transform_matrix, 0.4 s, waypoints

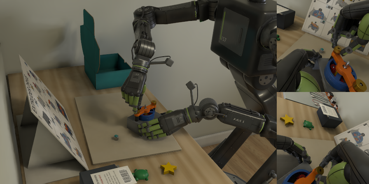R 482 39 909, -1 0 -100, 62 78 -1, 5, tips 14 32 124, 16 61 125, 7 44 63, -10 41 57, -22 42 51. L 423 48 849, 41 -74 -54, -88 -48 -1, 96, tips 17 17 121, 22 -111 121, 6 -110 125, -11 -103 123, -28 -104 103. Base. Camera 826 994 1529, -30 -83 -48, -95 32 5
right matrix: -0.782 0.624 -0.009 0.482 0.624 0.782 -0.004 0.039 0.004 -0.009 -1.000 0.909; gripper: 0.005; thumb: 0.014 0.032 0.124; index: 0.016 0.061 0.125; middle: 0.007 0.044 0.063; ring: -0.010 0.041 0.057; little: -0.022 0.042 0.051
left matrix: 0.252 -0.878 0.407 0.423 -0.472 -0.479 -0.740 0.048 0.845 -0.005 -0.535 0.849; gripper: 0.096; thumb: 0.017 0.017 0.121; index: 0.022 -0.111 0.121; middle: 0.006 -0.110 0.125; ring: -0.011 -0.103 0.123; little: -0.028 -0.104 0.103
base: 0.000 0.000 0.000

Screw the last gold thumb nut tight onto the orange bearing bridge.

right matrix: -0.105 0.994 -0.007 0.481 0.994 0.105 -0.004 0.040 -0.003 -0.008 -1.000 0.909; gripper: 0.000; thumb: 0.016 0.044 0.121; index: 0.017 0.051 0.122; middle: 0.007 0.045 0.062; ring: -0.010 0.043 0.056; little: -0.021 0.042 0.051
left matrix: 0.258 -0.877 0.406 0.423 -0.469 -0.481 -0.741 0.049 0.845 0.000 -0.535 0.848; thumb: 0.015 0.004 0.124; index: 0.019 -0.097 0.125; middle: 0.005 -0.099 0.126
